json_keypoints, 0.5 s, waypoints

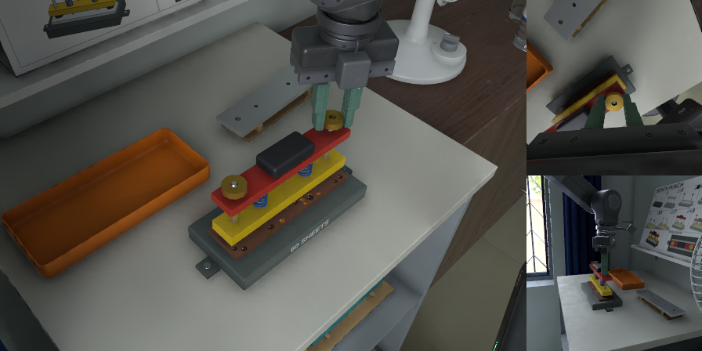R 463 -19 132, 0 0 -100, -72 -69 0, 27. Camera 273 478 576, 34 -59 -73, -85 -53 3
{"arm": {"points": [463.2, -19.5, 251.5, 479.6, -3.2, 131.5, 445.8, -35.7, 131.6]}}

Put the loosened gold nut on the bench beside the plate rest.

{"arm": {"points": [464.7, -24.1, 281.3, 472.1, -16.6, 161.3, 457.6, -30.3, 161.2]}}
